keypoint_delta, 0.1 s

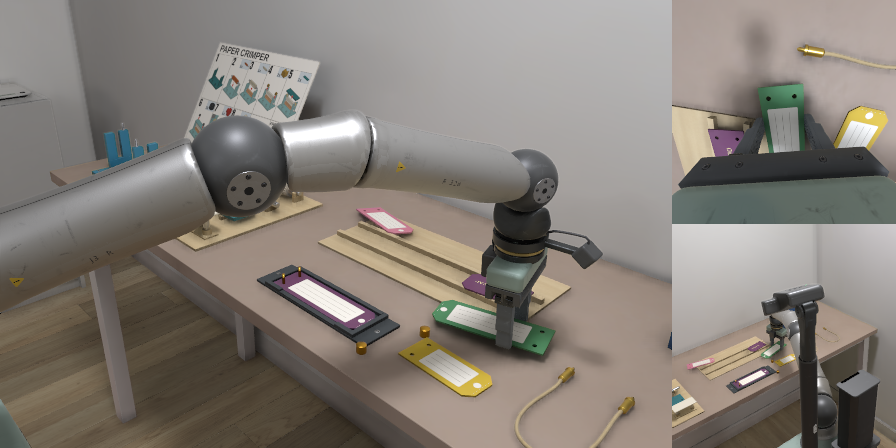R 248 489 720, 6 100 6, -55 8 -83, 57. Base. Camera 1315, 0 42 91, 100 0 0

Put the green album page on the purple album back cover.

R499477500498500496502500504 B500500500
